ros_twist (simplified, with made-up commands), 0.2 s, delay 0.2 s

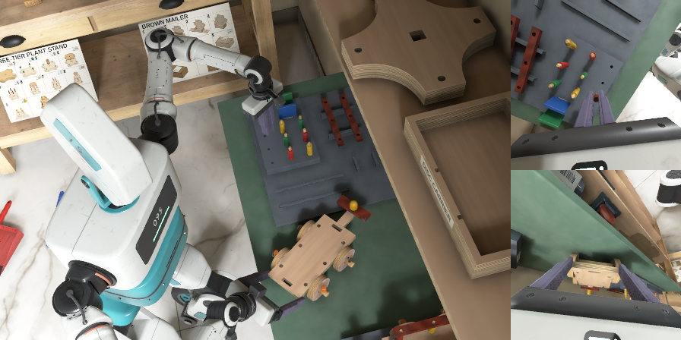R 420 22 61, 31 65 -69, -91 42 0, 110. L 243 502 104, 0 0 -100, -43 -90 0, 12. Base. Camera 735 -601 1587, -27 52 -81, 95 30 -12

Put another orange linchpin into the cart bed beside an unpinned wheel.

right_twist: {linear: {x: 0.000, y: 0.000, z: 0.000}, angular: {x: 0.00, y: 0.00, z: 0.00}}
right_gripper: {position: 0.100}
left_twist: {linear: {x: 0.175, y: -0.168, z: 0.030}, angular: {x: 0.00, y: 0.00, z: 0.00}}
left_gripper: {position: 0.000}
cmd_vel: {linear: {x: 0.000, y: 0.000}, angular: {z: 0.00}}
